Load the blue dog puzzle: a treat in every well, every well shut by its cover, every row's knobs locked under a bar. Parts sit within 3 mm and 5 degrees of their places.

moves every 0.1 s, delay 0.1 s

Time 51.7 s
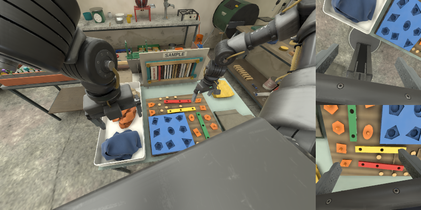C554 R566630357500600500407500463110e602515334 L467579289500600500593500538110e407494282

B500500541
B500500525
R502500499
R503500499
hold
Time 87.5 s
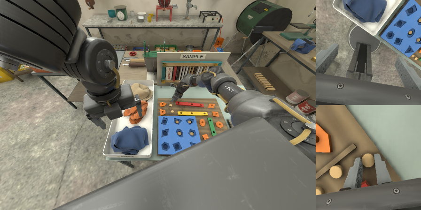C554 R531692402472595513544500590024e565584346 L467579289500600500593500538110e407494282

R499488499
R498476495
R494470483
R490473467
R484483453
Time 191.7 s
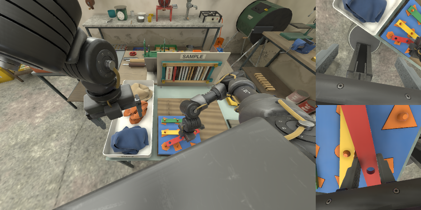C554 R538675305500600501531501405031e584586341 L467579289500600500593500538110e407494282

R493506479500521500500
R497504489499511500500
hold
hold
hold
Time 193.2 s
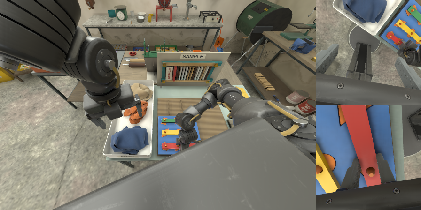C554 R535685296500600500499500400032e576596338 L467579290500600500593500538110e407494282

hold
R500503500500500500510
R500503500500499500509
hold
R500501500500500500500
R500497500
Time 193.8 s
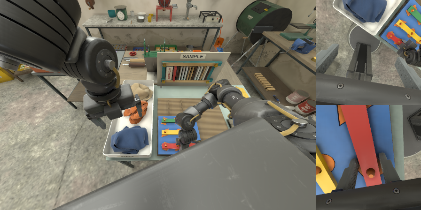C554 R535686296500600500500500400041e576596338 L467579289500600500593500538110e407494282

R500487500
R502475503500500500540
R510462516
R519454532
R528449545
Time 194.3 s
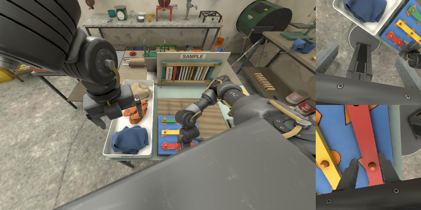C554 R537678298500600500499500400041e576590341 L467579290500600500593500538110e407494282

R533451550e561437496
R529462543e554449490
R520474531
R509487516
R502495507
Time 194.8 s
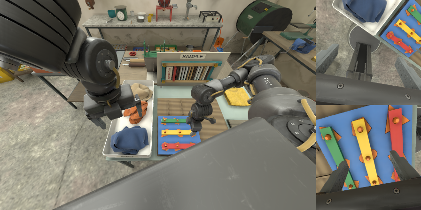C554 R548658316500600500499500400080e600565340 L467579290500600500593500538110e406494282

hold
hold
hold
hold
hold
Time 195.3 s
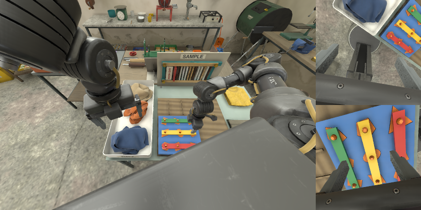C554 R550656319500600500499500400080e602564339 L467579289500600500593500538110e407494282

hold
hold
hold
hold
hold
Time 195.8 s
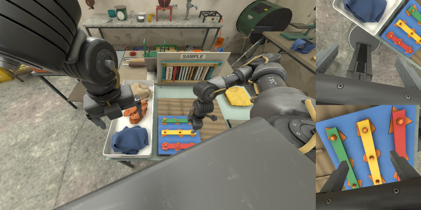C554 R550656319500600500499500400080e602564339 L467579289500600500593500538110e407494282

hold
hold
hold
hold
hold
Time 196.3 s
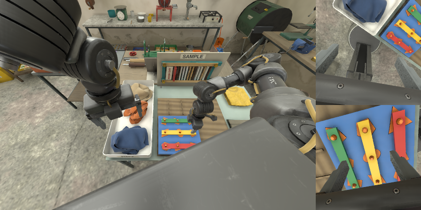C554 R550656319500600500499500400080e602564340 L467579290500600500593500538110e407494282

done
